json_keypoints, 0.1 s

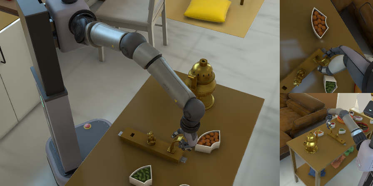R 201 -641 100, -38 55 -74, 43 -61 -67, 31, tips 13 17 105, 20 61 105, 5 61 105, -8 34 56. Base. Camera -262 -1276 1071, 32 65 -69, 89 -45 -1
{"arm": {"points": [247.1, -706.7, 189.4, 190.1, -625.3, 117.5, 211.9, -656.3, 83.3], "thumb": [12.7, 17.2, 104.5], "index": [20.0, 60.7, 105.1], "middle": [5.3, 61.0, 104.9], "ring": [-8.1, 33.9, 55.6]}, "base": [0.0, 0.0, 0.000]}

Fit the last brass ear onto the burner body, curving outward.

{"arm": {"points": [244.2, -702.7, 185.0, 187.4, -621.3, 112.9, 209.1, -652.3, 78.8], "thumb": [12.5, 16.8, 104.7], "index": [19.8, 60.3, 105.2], "middle": [5.2, 61.2, 104.9], "ring": [-8.1, 33.9, 55.7]}, "base": [-0.1, 0.0, 0.000]}
